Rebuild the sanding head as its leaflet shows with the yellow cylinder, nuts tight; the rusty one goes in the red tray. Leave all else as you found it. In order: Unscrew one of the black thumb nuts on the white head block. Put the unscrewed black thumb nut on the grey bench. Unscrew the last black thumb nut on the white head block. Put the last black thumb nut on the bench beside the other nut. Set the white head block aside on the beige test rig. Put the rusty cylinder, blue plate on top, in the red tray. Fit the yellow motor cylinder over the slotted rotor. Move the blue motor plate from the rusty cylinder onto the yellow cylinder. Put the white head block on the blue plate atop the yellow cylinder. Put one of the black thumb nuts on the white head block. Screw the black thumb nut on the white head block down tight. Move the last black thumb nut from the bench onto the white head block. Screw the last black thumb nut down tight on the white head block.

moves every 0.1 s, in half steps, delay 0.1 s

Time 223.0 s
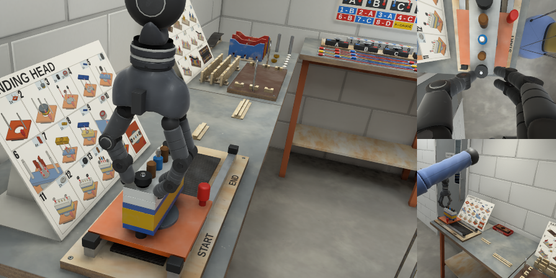C526 R482589386499600500596501472036t500468677i515526677m485527678e520461480

R512498518t500505499
R514498518t500507498
R519498514t500508498
R519498512t500508498
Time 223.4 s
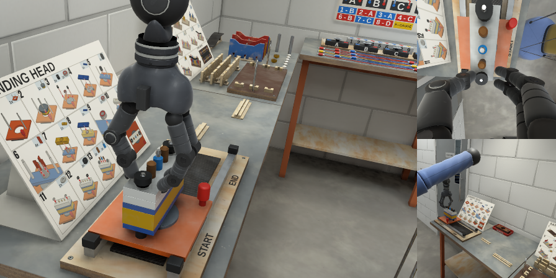C526 R484589391499600500596501472037t500467677i515527678m485527678e522461485

R504498518t500508498
R486498521t500508498e505500513
R485498515t500505499
R493498506
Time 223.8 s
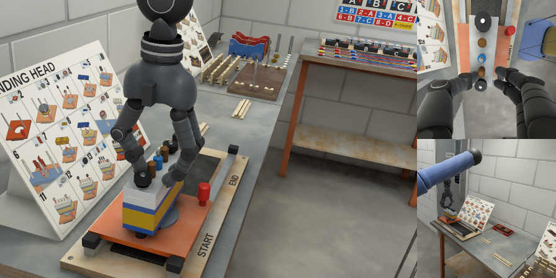C526 R483589395500600500596500472030t500475675i515527678m485527678e523460487

Rt500497501
Rt500495501
Rt500495501
hold
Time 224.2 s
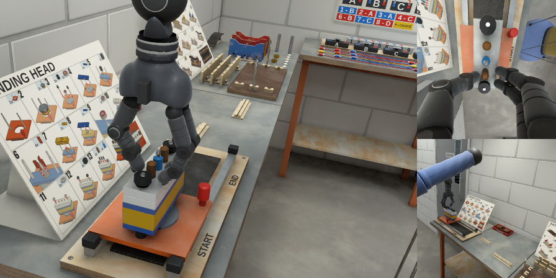C526 R483589395500600500596500472032t500473676i515527678m485527678e523460487

hold
R486498503
R473498508
R479498496
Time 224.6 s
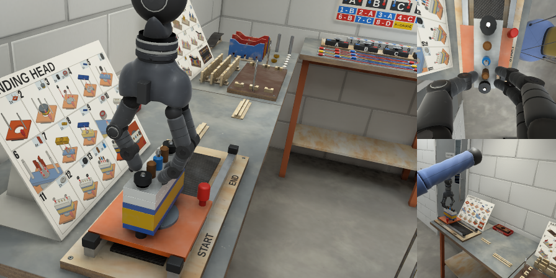C526 R481589396500600500596500472034t500471676i515527678m485527678e523461487

R494498481
R496498472
R490498471m500496499
R486498472m500495499
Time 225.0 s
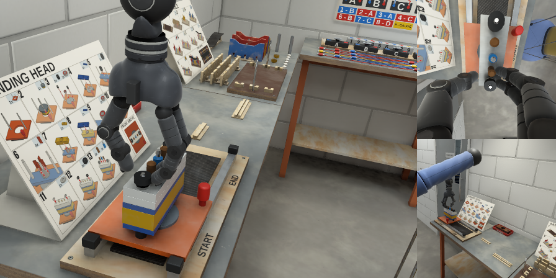C526 R479589393500600500596500472036t500471676i515528678m485532679e521461484

R488498474m500493499
R492498473m500491499
R496498472i500499500
R496498472m500495499e493502475
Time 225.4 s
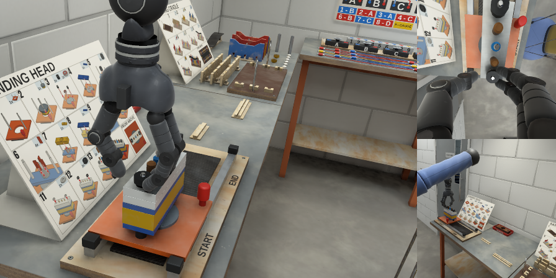C526 R477589388500600500596500472036t500471676i515532679m485527678e519462479

R492498471i500493499m500501500
R484498473i500492499m500503500
R485498477i500490498
R510498488i500489498
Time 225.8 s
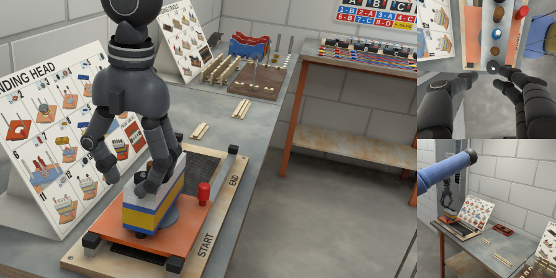C526 R475589383500600500596500472036t500471676i515534679m485526678e518462474

R535498501i500489497
R538498525i500492498
R526498546
R518498557i500499500e517496554
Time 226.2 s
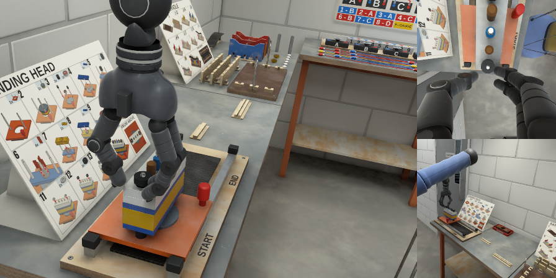C526 R480589386499600500596501472031t500471676i515523677m485527678e520462480

R516498556i500504501e519494549
R500498539i500505501
R481498518i500505501
R483498495
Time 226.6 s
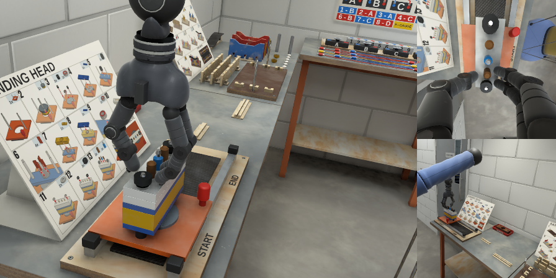C526 R481590396499600500596500472033t500471676i515526678m485527678e523461487

R494498479
R496498470
R490498471m500495499
R488498474m500494499
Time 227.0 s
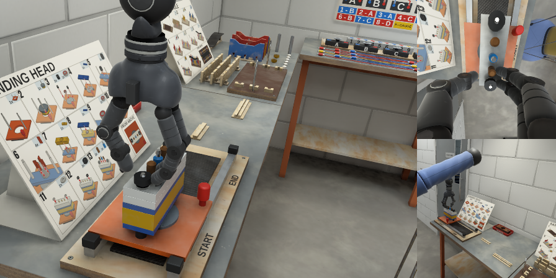C526 R479589393500600500596500472037t500471676i515528678m485532679e521461483

R488498474i500499500m500492499
R492498473m500490498
R496498472m500491498
R496498470m500493498
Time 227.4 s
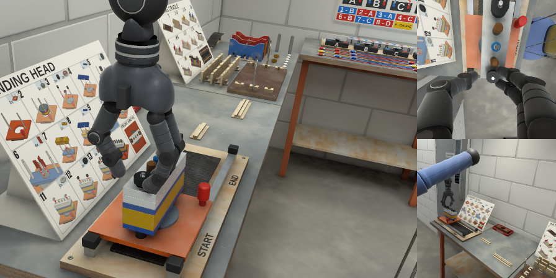C526 R477589388500600500596500472036t500471676i515532679m485526678e519462479

R492500471i500493499m500501501
R486500472i500492498m500504501
R485498477i500490498e494502479
R507496486i500489497e500496492
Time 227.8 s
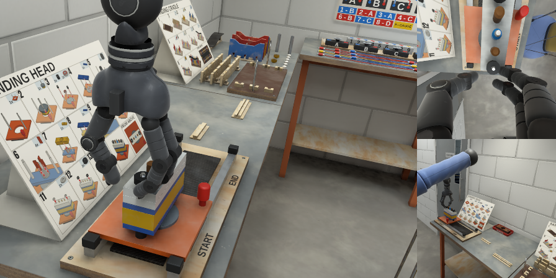C526 R475590383500600500596500472036t500471676i515534679m485526678e518463474

R535496499500498502500i500488497
R536498525500490500500i500490497
R521498543500482500500i500496499
R507498535500474500500i500502501
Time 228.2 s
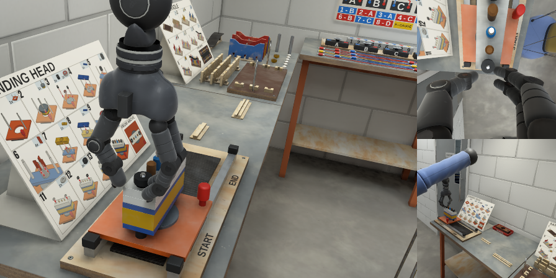C526 R479590386500600500597500476032t500471676i515523677m485527678e520461479

R502498512500470500500i500503501
R502498498500480500500i500504501
Ri500503501
hold
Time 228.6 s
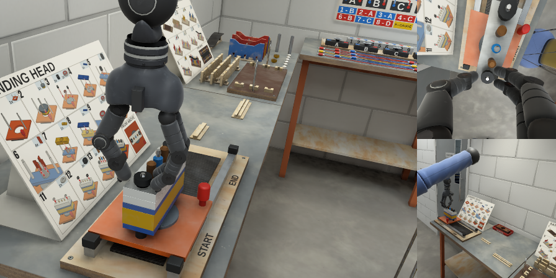C526 R480590389500600500600500492033t500471676i515526677m485527678e521460481

hold
hold
hold
hold
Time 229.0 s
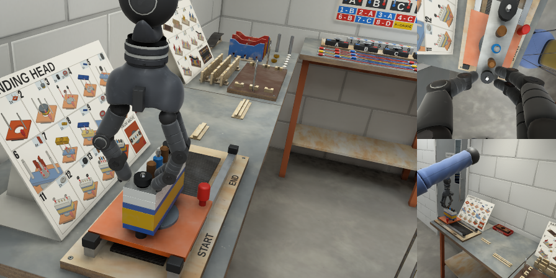C526 R480590389500600500600500492034t500471676i515527678m485527678e521460481

Rt500503500i500496500m500496500
Rt500511500i500490500m500489500
Rt500506499i500494499m500495499
Rt500501500i500498500m500498500
Rt500503499i500498499m500498499
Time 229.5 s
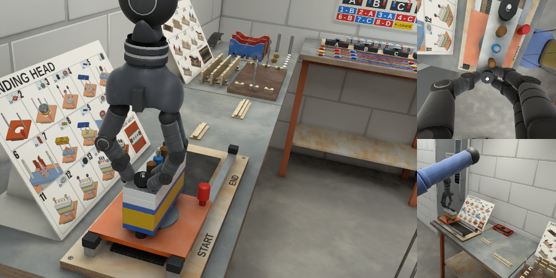C526 R480590389500600500600500492021t500477676i515520678m485521678e521460481

Rt500515495i500489497m500488497
Rt500526489i500481493m500480493
Rt500529486i500479491m500477491
Ri500481492
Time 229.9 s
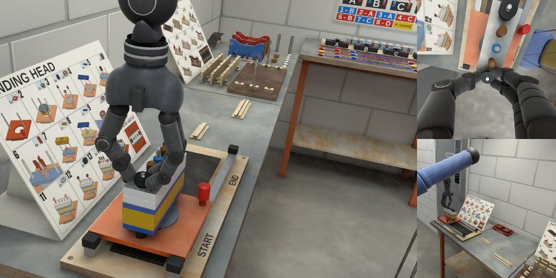C526 R480590389500600500600500492015t500480676i515516677m485518677e521460481

Rt500528486m500478491
R502496498500506500500
R502496498500538500500e496510501
R504496497502574500500t500526488i500483493m500479492
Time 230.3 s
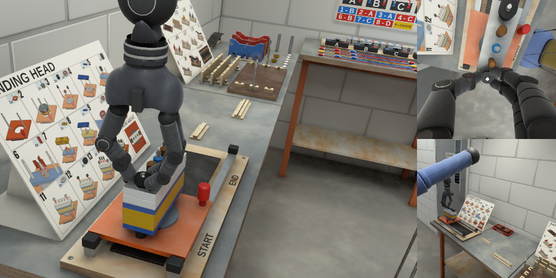C526 R480590389500600500599500487014t500480675i515516677m485518677e521461481

R504496497502592500500t500521491i500487495m500484494
R502496498500596500500m500483493e489534517
R502496498500596500500t500524489i500485494m500481492
R502496498500590500500t500527487i500482492m500478490
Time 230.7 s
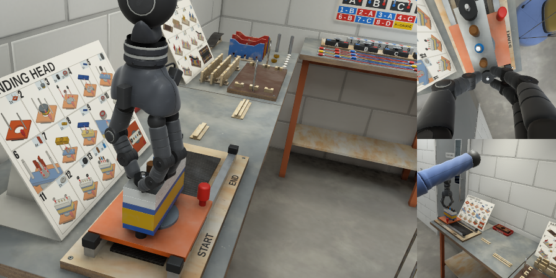C526 R480590389500600500571500430015t500480675i515516677m485519678e519467484

R501496496500558500500t500528487i500481492m500476490e495518505
R501496496500524500500
hold
hold
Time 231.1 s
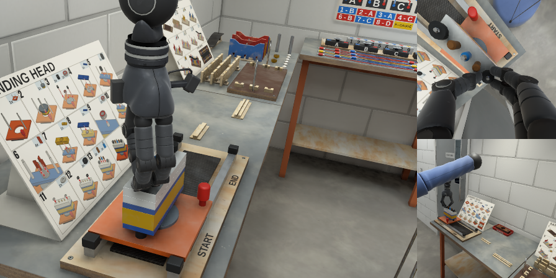C526 R480590389500600500543500410014t500480676i515516677m485519678e518469485

Rt500521491i500486494m500482493
Rt500507497i500495498m500494498
Rt500499500i500501500m500501500
Rt500498500i500502500m500502500
Rt500498500i500503500m500503500
Rt500497500i500504500m500504500
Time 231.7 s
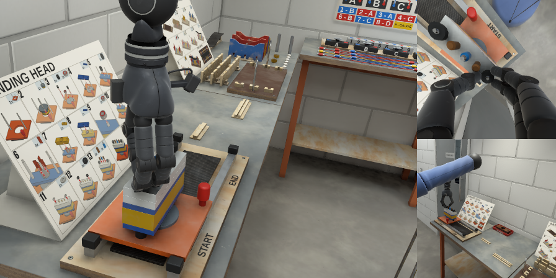C526 R480590389500600500543500410020t500477676i515518677m485521678e518469485

Rt500494500i500509500m500506500
Rt500495500i500510501m500504500
Ri500508501
Ri500502500m500501500
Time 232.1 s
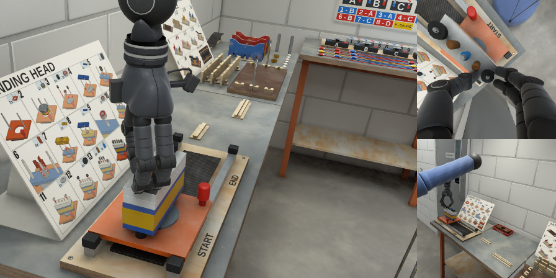C526 R480590389500600500543500410033t500472676i515528678m485526678e518469485

R502498498502494502500i500499500
R502498498500460502500
R501498496500426500500
R502496498500408500500e506478489
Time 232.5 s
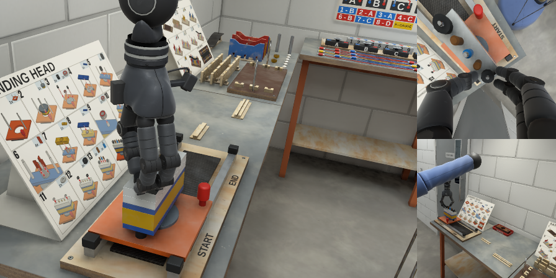C526 R480590389500600500566500425033t500471676i515527678m485527678e519467484

R501498496500404500500
R502498498500404500500e509470486
R502498498500412500500
R502496498500444502500
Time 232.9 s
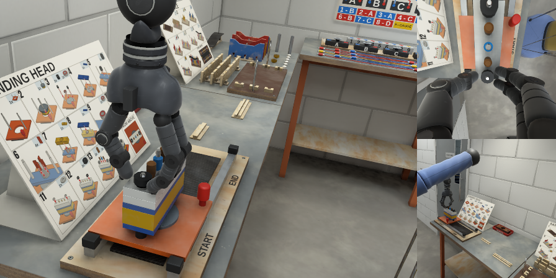C526 R480590389500600500598500483033t500471676i515527678m485527678e521460480

R502498498500478502500
hold
hold
hold
Rt500503500i500497500m500496500
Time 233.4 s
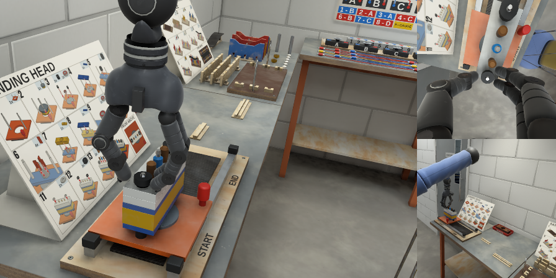C526 R480590389500600500600500492033t500471676i515527678m485527678e521459480

Rt500510500i500490500m500490500
Rt500506499i500495499m500495499
Rt500501500i500498500m500498500
Rt500501500i500499500m500498500
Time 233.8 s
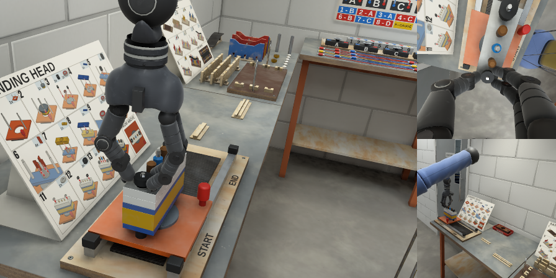C526 R480590389500600500600501492022t500477676i515521677m485521678e521460480

Rt500511497i500492498m500491498
Rt500514495i500489497m500488496
hold
Rt500514494i500491496m500488495
Rt500517493i500489496m500486495
R504496497500506500500t500519492i500488495m500485494
